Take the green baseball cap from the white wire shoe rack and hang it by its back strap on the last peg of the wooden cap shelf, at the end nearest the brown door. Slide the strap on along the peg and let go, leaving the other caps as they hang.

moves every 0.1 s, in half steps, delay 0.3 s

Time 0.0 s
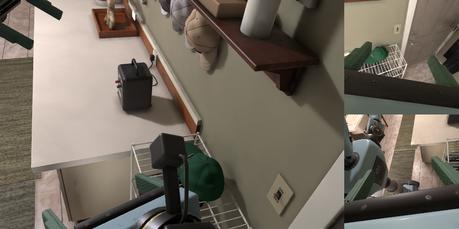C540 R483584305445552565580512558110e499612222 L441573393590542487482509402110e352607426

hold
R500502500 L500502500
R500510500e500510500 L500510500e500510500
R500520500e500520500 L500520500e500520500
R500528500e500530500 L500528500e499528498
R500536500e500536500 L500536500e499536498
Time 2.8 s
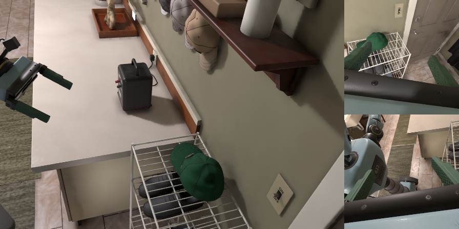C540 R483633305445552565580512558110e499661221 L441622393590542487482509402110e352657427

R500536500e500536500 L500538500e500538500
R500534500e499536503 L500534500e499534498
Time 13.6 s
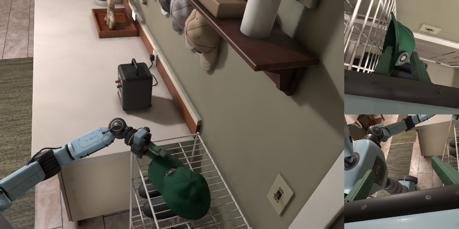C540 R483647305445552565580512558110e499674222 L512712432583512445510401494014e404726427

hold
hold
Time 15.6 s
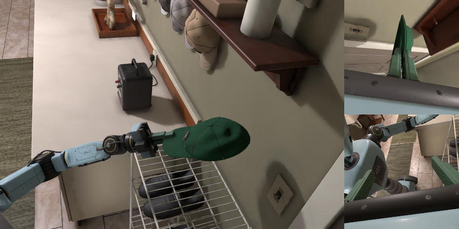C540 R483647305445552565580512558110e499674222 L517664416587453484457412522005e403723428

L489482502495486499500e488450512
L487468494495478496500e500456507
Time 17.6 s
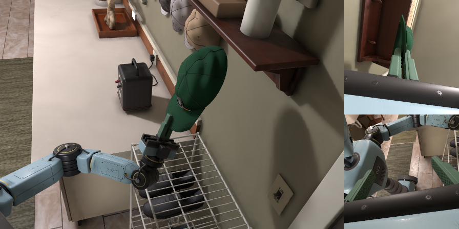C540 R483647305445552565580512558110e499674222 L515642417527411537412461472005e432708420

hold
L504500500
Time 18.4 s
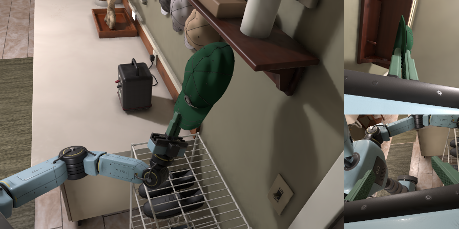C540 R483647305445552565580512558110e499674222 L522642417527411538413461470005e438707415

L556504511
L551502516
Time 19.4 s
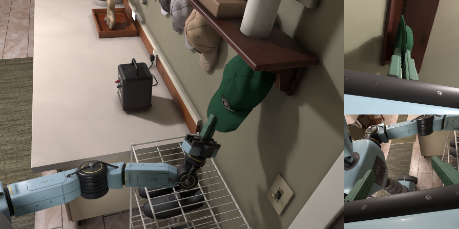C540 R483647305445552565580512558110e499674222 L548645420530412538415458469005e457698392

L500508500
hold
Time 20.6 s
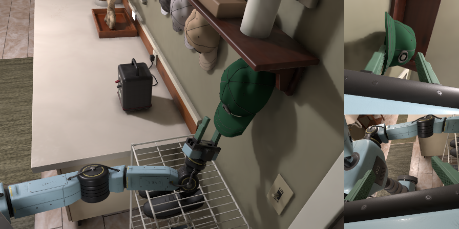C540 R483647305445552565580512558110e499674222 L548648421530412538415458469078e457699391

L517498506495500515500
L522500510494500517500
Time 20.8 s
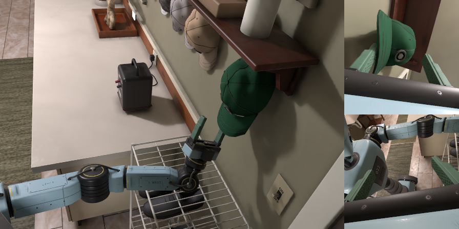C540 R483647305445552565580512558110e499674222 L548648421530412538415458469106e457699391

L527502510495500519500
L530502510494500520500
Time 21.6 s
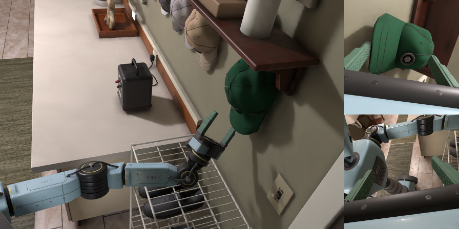C540 R483647305445552565580512558110e499674222 L559650424551427545429435474110e456698394

L508522502498500508500
L498528501498500508500
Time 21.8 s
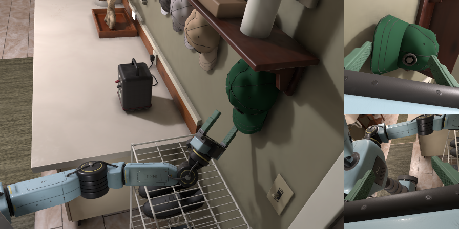C540 R483647305445552565580512558110e499674222 L560651425553429546431432475110e456698394

L486528497498500508500
L466524490497500507500
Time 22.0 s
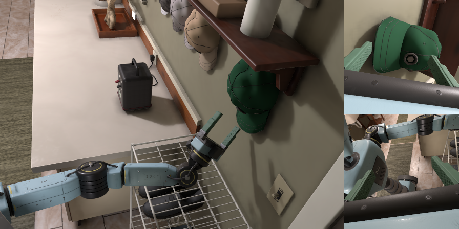C540 R483647305445552565580512558110e499674222 L560653425556431546433430475110e455699395

L448516483497500507500
L426508474496500509500e436538569
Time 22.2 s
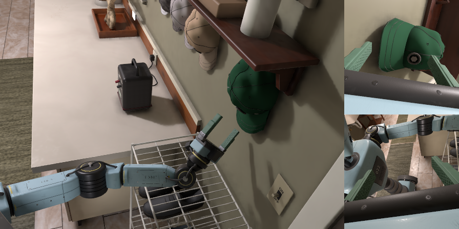C540 R483647305445552565580512558110e499674222 L559656425558433547436427476110e453702398

L411502469496500509500e429530568
L403498467496500509500
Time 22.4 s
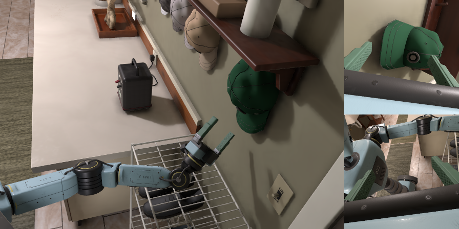C540 R483647305445552565580512558110e499674222 L552658422560436548438425477110e448707404

L406496468498500508500
L417496471498500508500
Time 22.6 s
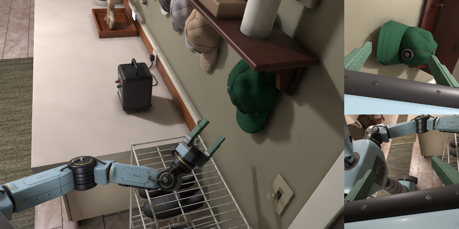C540 R483647305445552565580512558110e499674222 L542658419562439549441423478110e440710412

L437494480499500505500
L465496488499500503500
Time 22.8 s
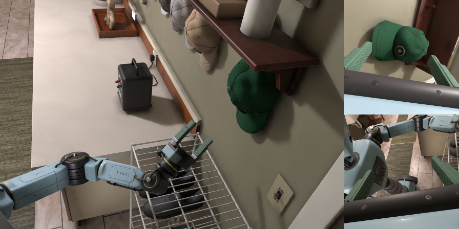C540 R483647305445552565580512558110e499674222 L534658416564441549443421479110e433713417

L489498497
hold
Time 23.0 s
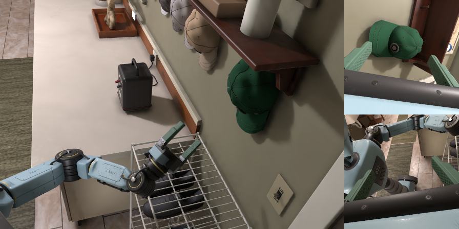C540 R483647305445552565580512558110e499674222 L527657413565442549444419479110e429713420

hold
hold
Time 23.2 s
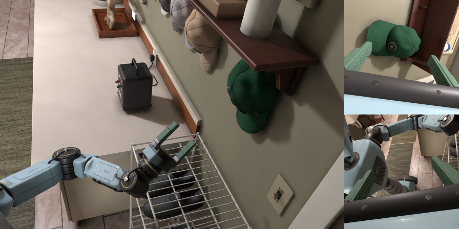C540 R483647305445552565580512558110e499674222 L525657413566443549445419479110e428714421

L500500500
hold
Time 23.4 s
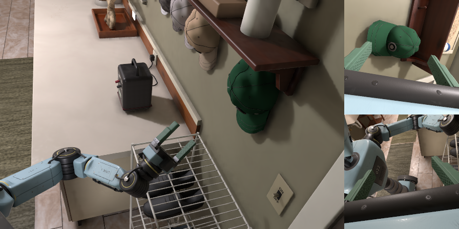C540 R483647305445552565580512558110e499674222 L525657413565443549445419479110e428714421

hold
hold
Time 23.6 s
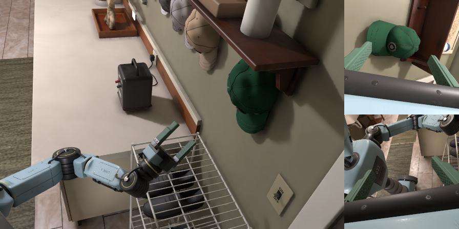C540 R483647305445552565580512558110e499674222 L525657413565443549445419479110e428714421

hold
hold
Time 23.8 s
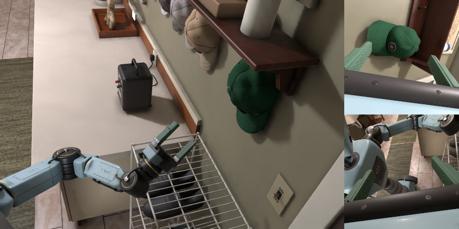C540 R483647305445552565580512558110e499674222 L525657413565443549445419479110e428714421

hold
hold
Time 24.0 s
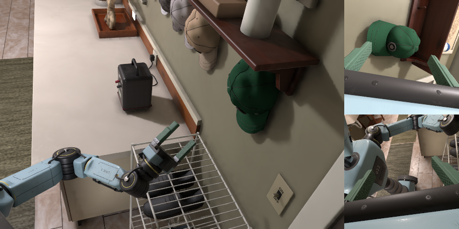C540 R483647305445552565580512558110e499674222 L525657413565443549445419479110e428714421

done
